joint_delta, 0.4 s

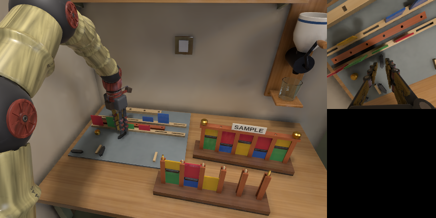R joints -40 28 30 76 0 45 -147, 527 413 883, -1 -1 -100, 12 -99 1, 26. Torso joints 217. Base. Camera 119 -228 1490, 61 55 -57, 66 -75 -2

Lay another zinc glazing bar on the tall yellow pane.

R500504505501501487497500
